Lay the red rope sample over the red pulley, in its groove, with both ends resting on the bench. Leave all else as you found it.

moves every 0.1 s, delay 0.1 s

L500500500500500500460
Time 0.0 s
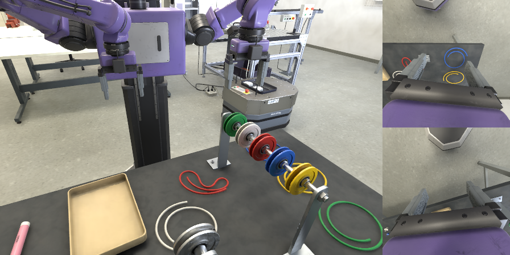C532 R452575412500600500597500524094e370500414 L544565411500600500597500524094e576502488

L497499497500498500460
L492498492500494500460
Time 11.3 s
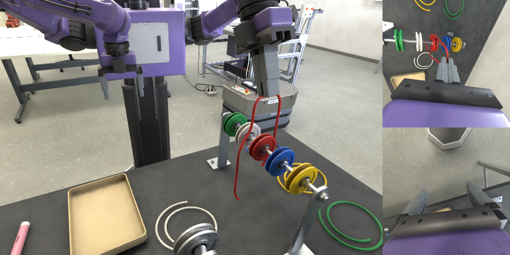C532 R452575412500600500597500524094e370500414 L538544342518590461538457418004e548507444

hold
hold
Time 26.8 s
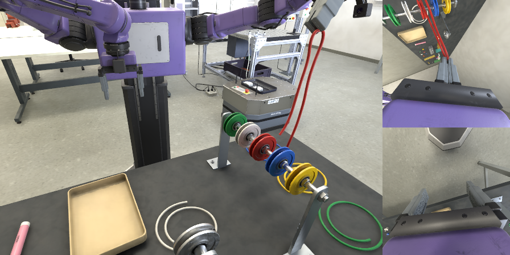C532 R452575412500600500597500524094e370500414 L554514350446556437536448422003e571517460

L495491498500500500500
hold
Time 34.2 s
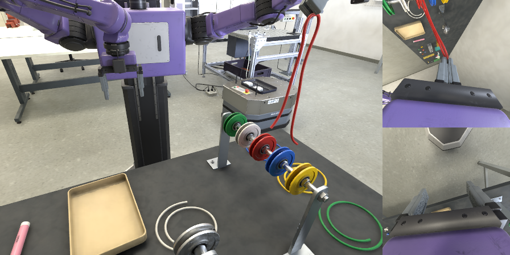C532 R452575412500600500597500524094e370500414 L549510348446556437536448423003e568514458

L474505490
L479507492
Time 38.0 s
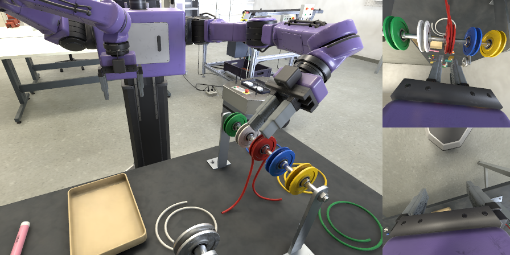C532 R452575412500600500597500524094e370500414 L536560341434566463542490410024e561532444

L524460514500500500540
L522461513500500500540
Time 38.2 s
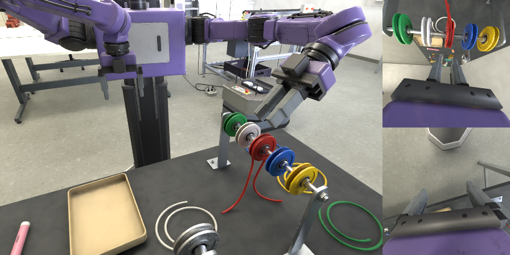C532 R452575412500600500597500524094e370500414 L540555343434566463542490410026e562529445

L519467511500500500537
L514476508
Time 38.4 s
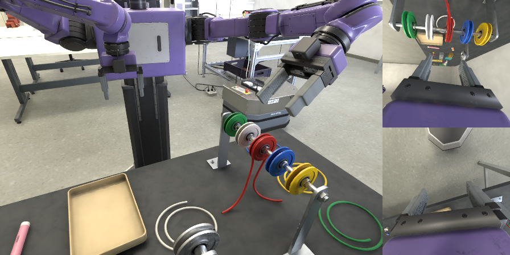C532 R452575412500600500597500524094e370500414 L544548345435566462542490410066e562526447

L508486504
hold
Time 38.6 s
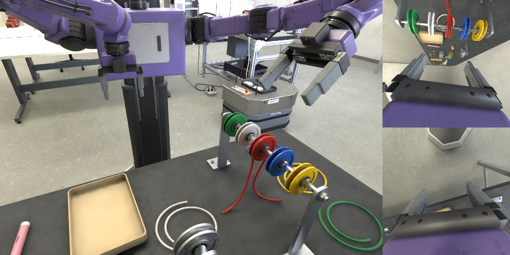C532 R452575412500600500597500524094e370500414 L546543347435566462542490410094e562524447

hold
hold
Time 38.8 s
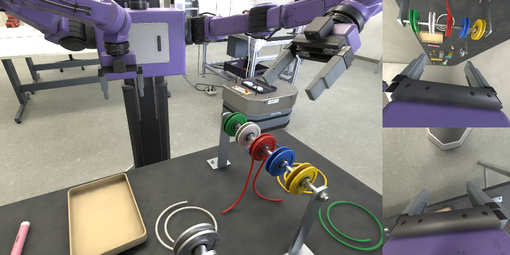C532 R452575412500600500597500524094e370500414 L547542347435566462542490410094e562524447

hold
hold
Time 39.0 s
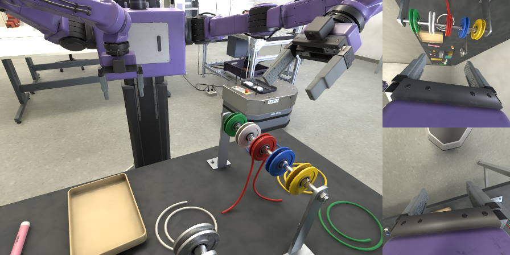C532 R452575412500600500597500524094e370500414 L547542347435566462542490410094e562524447

hold
hold
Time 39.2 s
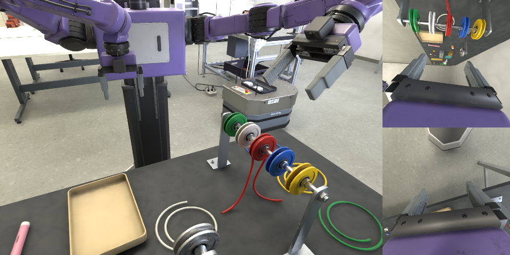C532 R452575412500600500597500524094e370500414 L547542347435566462542490410094e562524447

hold
hold
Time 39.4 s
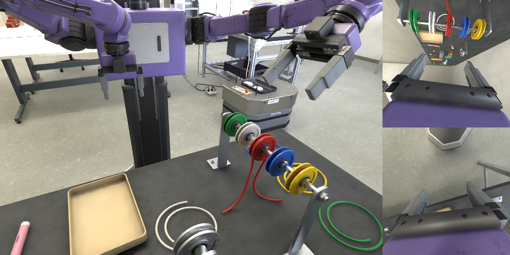C532 R452575412500600500597500524094e370500414 L547542347434566462542490410094e562524447

hold
hold
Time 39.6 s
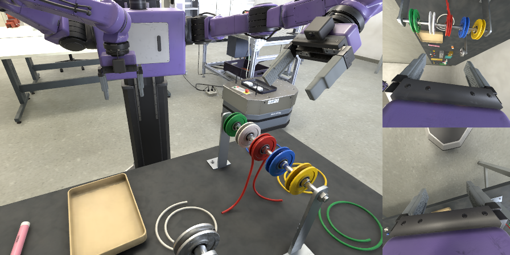C532 R452575412500600500597500524094e370500414 L547542347434566462542490410094e562524447

done
